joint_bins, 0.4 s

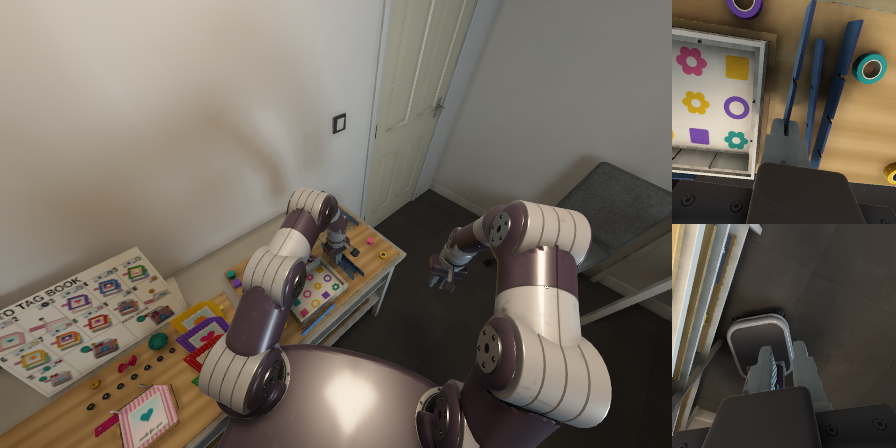R joints 6 23 35 92 1 30 -7, 442 -230 1021, 0 0 -100, 0 -100 0, 20. L joints -8 61 9 79 0 29 59, 529 126 915, 2 0 -100, 78 -63 2, 2. Torso joints 837. Base. Camera 21 16 1711, 65 14 -74, 21 -98 0

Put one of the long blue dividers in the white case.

128 128 128 128 128 128 128 54 132 111 134 146 126 121 69 0 128 128 128 128
